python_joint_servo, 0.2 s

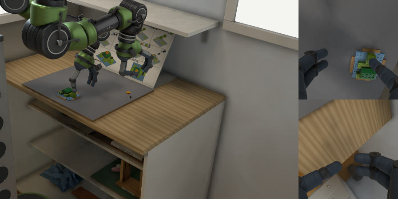R joints 2 -17 116 4 -108 24, 400 -250 196, 45 -21 -87, 78 -37 50, 20, tips 0 -19 129, 12 18 131, -12 18 131. L joints -29 10 62 16 -108 32, 381 35 51, 2 9 -100, -100 -2 -2, 74, tips 0 46 145, 12 -45 146, -12 -45 146. Torso joints 796. Base. Camera -642 -1063 779, 71 53 -46, 62 -78 8
right.servo_j([0.030, -0.291, 2.022, 0.078, -1.887, 0.426])
right.gripper.move(0.020)
right.move_thumb(0.000, -0.019, 0.129)
right.move_index(0.012, 0.018, 0.131)
right.move_middle(-0.012, 0.018, 0.131)
left.servo_j([-0.511, 0.180, 1.079, 0.271, -1.882, 0.559])
left.gripper.move(0.074)
left.move_thumb(0.000, 0.046, 0.145)
left.move_index(0.012, -0.045, 0.146)
left.move_middle(-0.012, -0.045, 0.146)
torso.move(0.796)
base.move(0.000, 0.000, 0.000)

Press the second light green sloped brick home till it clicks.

right.servo_j([0.030, -0.290, 2.021, 0.078, -1.887, 0.426])
right.move_index(0.012, 0.018, 0.130)
right.move_middle(-0.012, 0.018, 0.130)
left.servo_j([-0.510, 0.198, 1.015, 0.267, -1.837, 0.545])
left.move_thumb(0.000, 0.046, 0.146)
left.move_index(0.012, -0.045, 0.147)
